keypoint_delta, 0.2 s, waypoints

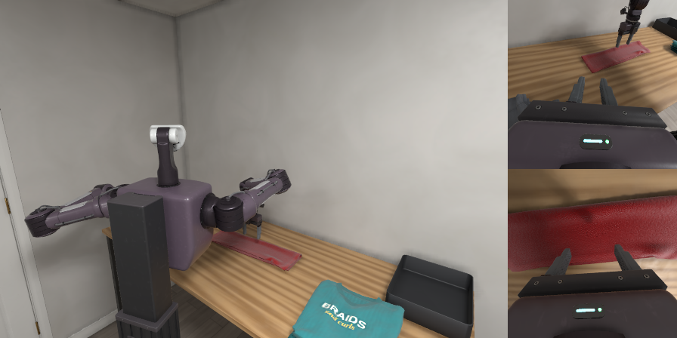R -15 695 1315, 1 100 0, 82 -1 -58, 83. L -513 536 1313, 83 42 36, 40 0 -92, 29. Base. Camera 779, 0 24 97, 100 0 0

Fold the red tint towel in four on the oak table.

R500525502500499501500500501 L499500500 B500500500
